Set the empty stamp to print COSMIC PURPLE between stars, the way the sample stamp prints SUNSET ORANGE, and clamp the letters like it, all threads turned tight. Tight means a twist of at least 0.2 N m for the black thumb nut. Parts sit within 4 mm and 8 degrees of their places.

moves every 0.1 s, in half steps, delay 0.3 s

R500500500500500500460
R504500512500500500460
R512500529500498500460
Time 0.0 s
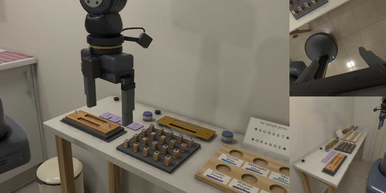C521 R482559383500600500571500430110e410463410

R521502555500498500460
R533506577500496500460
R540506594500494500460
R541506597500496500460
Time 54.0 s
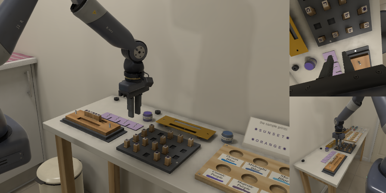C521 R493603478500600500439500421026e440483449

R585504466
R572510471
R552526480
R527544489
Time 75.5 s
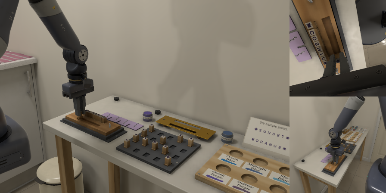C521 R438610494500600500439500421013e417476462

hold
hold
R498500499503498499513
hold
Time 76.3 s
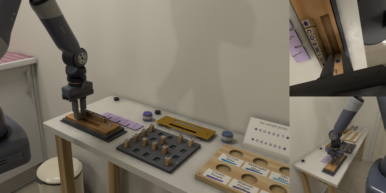C521 R438613494500600501440501420026e417477464

R501470498
R521456490
R551456478
R576468469
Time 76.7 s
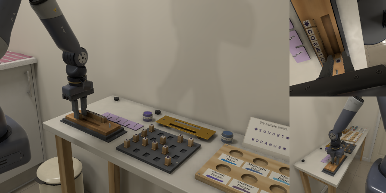C521 R438612495500600500440500420026e417477464

R590486466
R598498462
R599502460
R598500462
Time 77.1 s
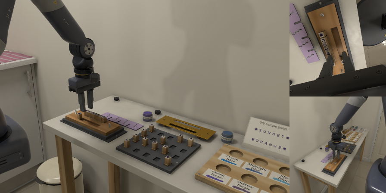C521 R448603491500600501440501420026e418473456

R599498463
R600498461
R602500460
R600500461
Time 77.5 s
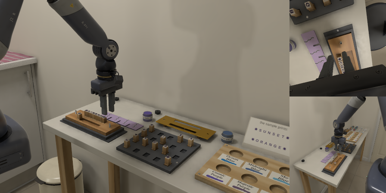C521 R467603484500600501440500420026e429477452

R598500462
R597498464
R598498462
R598500462
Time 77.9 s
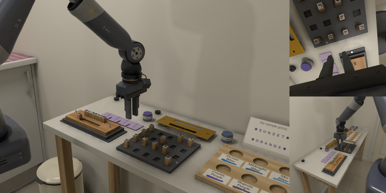C521 R489603476500600501440500420026e440483447

R600500461
R590502466
R576508469
R556524477
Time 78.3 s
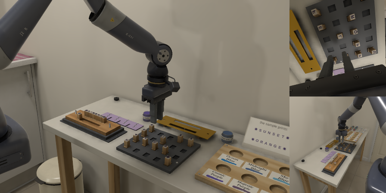C521 R513603467500600501440500420026e451491443

R532546488
R512552496
R502546497
R498528499
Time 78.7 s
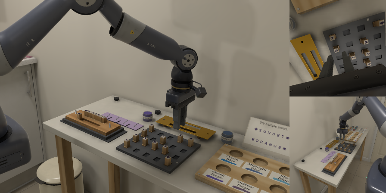C521 R529605461500600501440501420026e461502440

hold
hold
R498498499
hold
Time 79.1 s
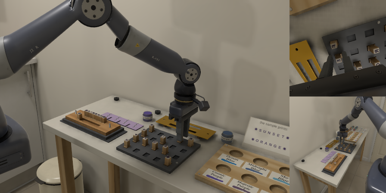C521 R532616460500600501440500420026e465509441

hold
R496498499
hold
R497498501
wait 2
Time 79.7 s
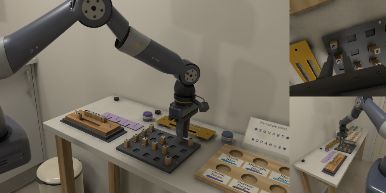C521 R532616460500600501440501420026e465509441

R498498499500500500481
hold
hold
hold
hold
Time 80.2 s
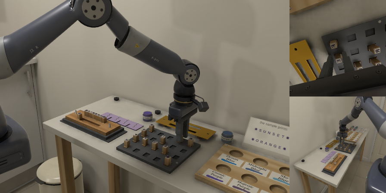C521 R532616460500600501440501420023e464509441

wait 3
R498490499
R498466499
R490446501
R464434510
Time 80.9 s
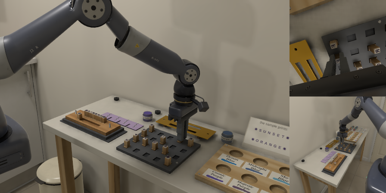C521 R532616460500600501440501420013e464509441

R437440523
R414464531
R403488534
R398498533
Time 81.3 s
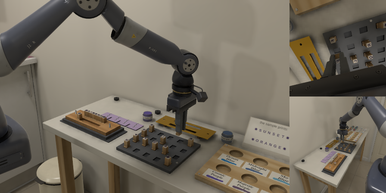C521 R529606461500600501440501420013e460501440

R398498533
R397498535
R399498536
R397500535
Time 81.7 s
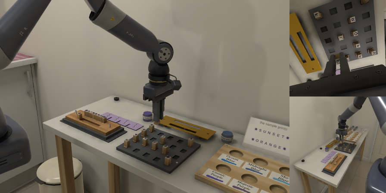C521 R509602468501600500440501420013e448488444

R400500534
R400498534
R397498535
R401498533
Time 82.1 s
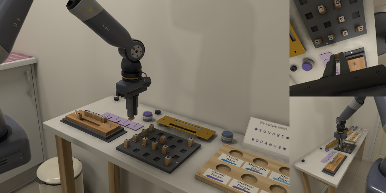C521 R489602475501600500440501420013e437480448

R401500533
R404500532
R413502529
R432510522
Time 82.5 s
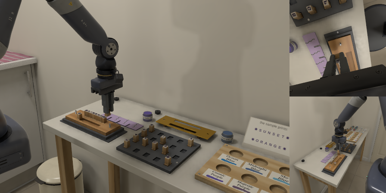C521 R465602484501600500440501420013e425475451

R451520515
R474530509
R491532503
R498520499
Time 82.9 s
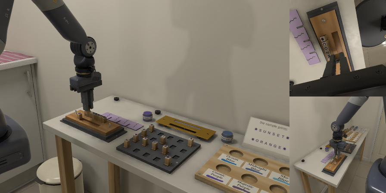C521 R447602489501600500440501420013e417472455

hold
R499500497
hold
R500500500
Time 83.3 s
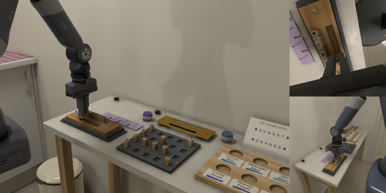C521 R442609491500600500440500420013e418475460

R497502501
R494506501
R493508503
R496508502
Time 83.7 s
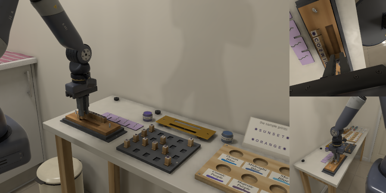C521 R442609491500600500440500420013e418475460

R499508502
R500510500
R498510499
R497508501
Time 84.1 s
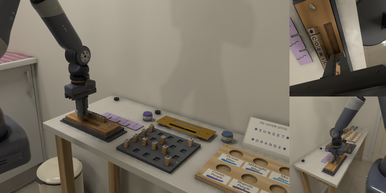C521 R441611492500600500440500420013e418476461

hold
hold
R498502499500500500513
hold
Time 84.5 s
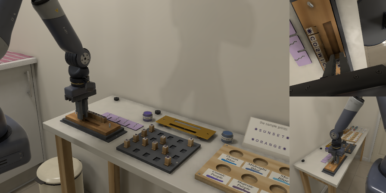C521 R441613492500600500440500420013e419477463

hold
R501498498
R501494498
R501478498
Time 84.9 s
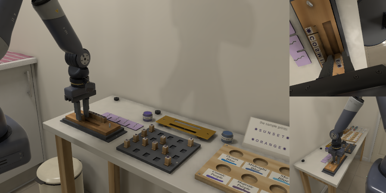C521 R441613492500600500440500420026e419478463

R506462494
R530456484
R557460473
R576476462
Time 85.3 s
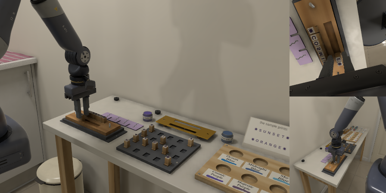C521 R441611492500600500440500420026e418476462

R589492456
R590500455
R590500455
R592500456
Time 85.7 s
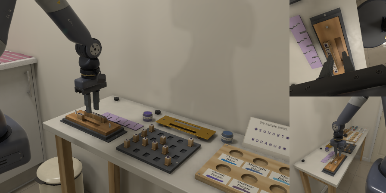C521 R454603486500600500440500420026e420473454

R592500456
R589500456
R592500456
R592500456
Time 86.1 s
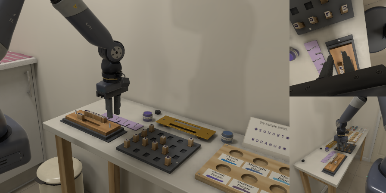C521 R475603477500600500440500420026e431476449

R593498454
R590498455
R588500458
R575506463
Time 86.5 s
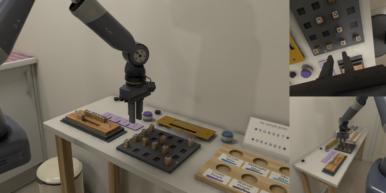C521 R492604468500600500440500420026e441482444

R561516471
R536536483
R517550489
R505548496
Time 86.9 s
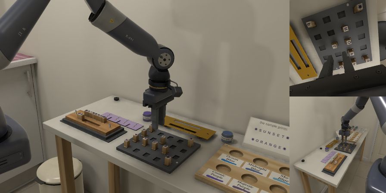C521 R513605459500600500440500420026e451489440

R500538500
R497518501
R498504499
hold
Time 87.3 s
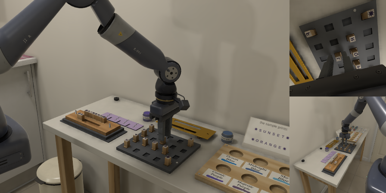C521 R517614457500600500440500420026e457497439

hold
R498498499500500500481
hold
hold
hold
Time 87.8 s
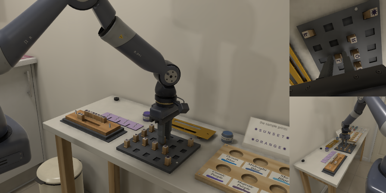C521 R517616457500600500440500420025e458498440

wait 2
R499490502
R497470501
R492450502
R471438512
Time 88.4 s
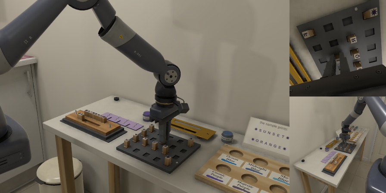C521 R517616457500600500440500420013e458498440

R447440522
R425460534
R411486539
R405496542
